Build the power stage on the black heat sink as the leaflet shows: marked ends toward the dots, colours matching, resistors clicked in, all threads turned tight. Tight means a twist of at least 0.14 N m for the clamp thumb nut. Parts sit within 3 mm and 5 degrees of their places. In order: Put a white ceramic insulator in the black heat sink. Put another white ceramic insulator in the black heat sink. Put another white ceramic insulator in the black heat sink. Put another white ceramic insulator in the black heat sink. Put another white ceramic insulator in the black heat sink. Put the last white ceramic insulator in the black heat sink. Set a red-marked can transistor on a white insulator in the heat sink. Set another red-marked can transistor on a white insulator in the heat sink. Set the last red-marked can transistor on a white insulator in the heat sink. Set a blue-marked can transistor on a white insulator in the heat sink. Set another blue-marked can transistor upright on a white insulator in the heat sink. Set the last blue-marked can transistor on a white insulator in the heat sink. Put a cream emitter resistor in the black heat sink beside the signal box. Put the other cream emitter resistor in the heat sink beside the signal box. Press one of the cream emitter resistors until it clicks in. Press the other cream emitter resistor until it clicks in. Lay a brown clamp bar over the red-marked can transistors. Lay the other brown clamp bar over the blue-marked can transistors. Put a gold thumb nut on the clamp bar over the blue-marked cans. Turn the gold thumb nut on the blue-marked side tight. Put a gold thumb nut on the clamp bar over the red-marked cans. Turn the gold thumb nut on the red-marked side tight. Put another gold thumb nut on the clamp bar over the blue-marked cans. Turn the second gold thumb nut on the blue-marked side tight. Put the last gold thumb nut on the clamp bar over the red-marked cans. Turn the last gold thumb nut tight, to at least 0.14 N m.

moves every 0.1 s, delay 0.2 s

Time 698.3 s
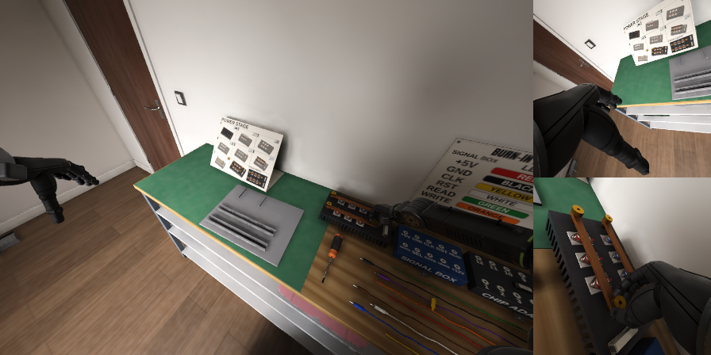C541 R605644353500600498512502599013t511527604i520552605m506554605r492533550l482533546e622565267 L406563311500600500513500401081t513510603i518411604m503410605r489410602l476412586e370543227

R500499500501568499500m500493498r500501499l500501499e480518533
R500499500501561499500
R499499499500541499500
R499499499
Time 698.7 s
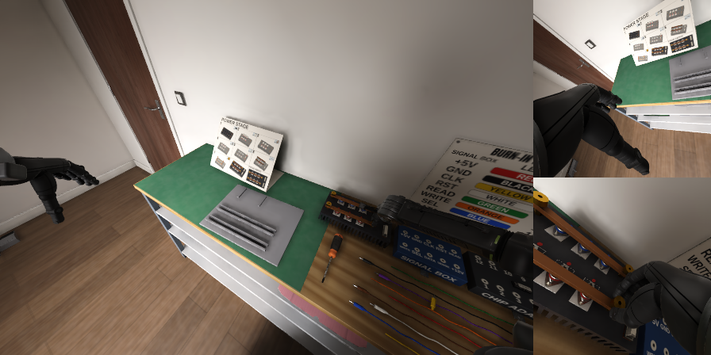C540 R605644354499600500575501566013t512526604i520551605m505553605r492534549l482533544e617571276 L406563311500600500513500401081t513510603i518411604m503410605r489410602l476412586e371543227

Rt503513496r499501499l500501499
hold
hold
R500499499500499500500t503509498i499497499m500495498
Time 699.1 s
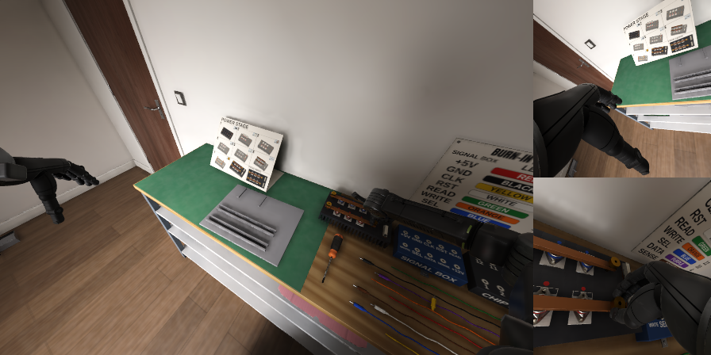C541 R605644354500600500590500544013t511526604i520551605m505553605r492535548l482534543e615572279 L406563311500600500513500401081t513510603i518411604m503410605r489410602l476412586e370543227

R500499499500497500500t501504499i500499499m500498499
R500499499500488500500t500499500i500501500m500501500
R500499499500477500500t500499500i500501500
R500500499500461500500t500498500i500502500m500502500
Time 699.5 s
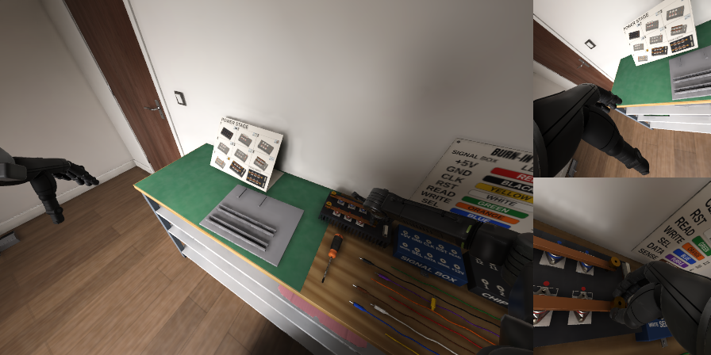C541 R605644354500600500589500546015t511526604i520552605m505554605r491535547l482535543e615572278 L406563311500600500513500401081t513510603i518411604m503410605r489410602l476412586e370543227

R501500498500447500500t500498500i500502500m500502500
R501500497500437500500t500497500i500503500m500503500
R501500497500434500500
R501499498501440501500i500502500r500500502l500500501
